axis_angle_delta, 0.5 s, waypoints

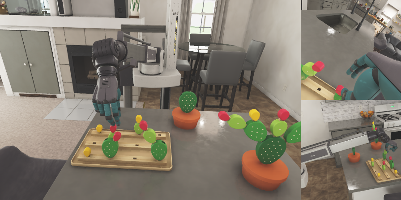R 878 -220 187, 3 16 -99, 99 -15 1, 34, tips 15 23 121, 23 71 123, 6 72 123, -8 31 78, -18 32 70. Base. Camera 1416 -187 507, -89 12 -43, 13 99 2

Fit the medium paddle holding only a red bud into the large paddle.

position: -0.8 -4.0 -3.2; rotation: -0.98 0.17 -0.05 9.0; gripper: 3.4; thumb: 0.0 0.0 0.0; index: -0.1 0.1 0.0; middle: 0.0 0.0 0.0; ring: 0.0 0.0 -0.1; little: 0.0 0.0 0.0
base: 0.0 0.0 0.0
